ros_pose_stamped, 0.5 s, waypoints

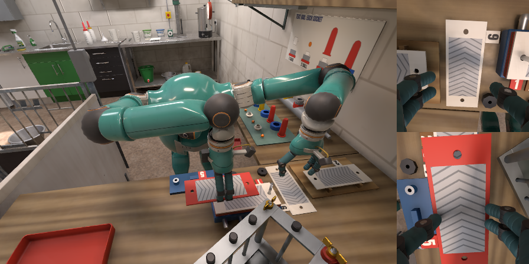R 493 34 134, 1 1 -100, 100 -1 1, 58, tips 0 -38 145, 12 37 147, -12 37 147. L 452 294 92, -1 1 -100, -1 -100 -1, 73, tips 0 45 145, 12 -45 146, -12 -44 147. Base. Camera 797 -46 552, -80 8 -60, 13 99 -5
right_pose: {position: {x: 0.4925, y: 0.0345, z: 0.1337}, orientation: {x: 0.711, y: 0.703, z: 0.006, w: 0.001}}
right_gripper: {position: 0.0581}
right_thumb: {thumb_x: 0.0000, thumb_y: -0.0377, thumb_z: 0.1454}
right_index: {index_x: 0.0115, index_y: 0.0374, index_z: 0.1467}
right_middle: {middle_x: -0.0115, middle_y: 0.0375, middle_z: 0.1469}
left_pose: {position: {x: 0.4518, y: 0.2945, z: 0.0922}, orientation: {x: -1.000, y: 0.004, z: 0.005, w: 0.004}}
left_gripper: {position: 0.0728}
left_thumb: {thumb_x: 0.0000, thumb_y: 0.0454, thumb_z: 0.1451}
left_index: {index_x: 0.0115, index_y: -0.0445, index_z: 0.1465}
left_middle: {middle_x: -0.0115, middle_y: -0.0444, middle_z: 0.1466}
base: {forward: 0.0000, left: 0.0000, turn_left: 0.000}

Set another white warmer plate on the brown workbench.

right_pose: {position: {x: 0.4979, y: -0.1129, z: 0.1318}, orientation: {x: 0.711, y: 0.703, z: 0.004, w: 0.000}}
right_gripper: {position: 0.0435}
right_thumb: {thumb_x: 0.0000, thumb_y: -0.0042, thumb_z: 0.1346}
right_index: {index_x: 0.0115, index_y: 0.0112, index_z: 0.1406}
right_middle: {middle_x: -0.0115, middle_y: 0.0113, middle_z: 0.1407}
left_pose: {position: {x: 0.4640, y: 0.2275, z: 0.1385}, orientation: {x: -0.965, y: 0.263, z: 0.003, w: 0.005}}
left_gripper: {position: 0.0683}
left_thumb: {thumb_x: 0.0000, thumb_y: 0.0432, thumb_z: 0.1451}
left_index: {index_x: 0.0115, index_y: -0.0427, index_z: 0.1465}
left_middle: {middle_x: -0.0115, middle_y: -0.0428, middle_z: 0.1466}
